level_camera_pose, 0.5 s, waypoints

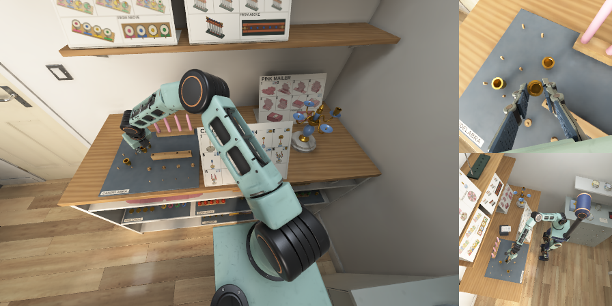R -453 620 506, -37 88 30, 63 0 78, 29. Base. Head -7 53. Camera 715, 0 80 60, 100 0 0
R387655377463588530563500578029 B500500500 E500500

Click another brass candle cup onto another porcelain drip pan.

R413633386471588537579500562019
